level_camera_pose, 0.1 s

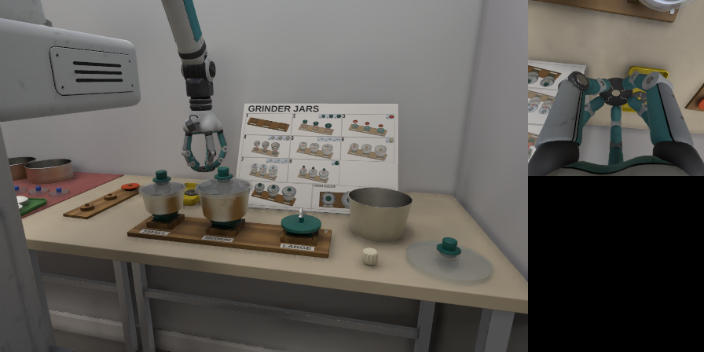R -168 223 920, 1 100 -1, -49 1 87, 39, tips 0 -27 145, 28 -10 146, 16 22 145, -16 22 145, -27 -9 146. Base. Camera 346, 0 27 96, 100 1 0
R458556480501600499451501587039t500500500i500500500m500500500r500500500l500500500 B500500500

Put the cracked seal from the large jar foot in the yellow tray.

R448559486500600500457500590024t500501499i495502498m497496498r503497498l506502498
